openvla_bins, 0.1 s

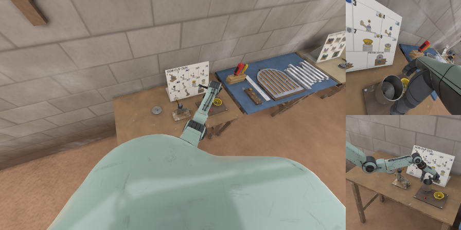R 322 -164 993, 0 50 87, 58 -71 41, 102, tips 19 -5 149, 31 116 150, 9 116 150, -13 49 80. Base. Camera 942, 0 -49 -87

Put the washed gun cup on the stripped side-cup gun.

125 128 133 128 128 128 225 128 128 128 128 128 128 128 128 128 128 128 128 128 128 128
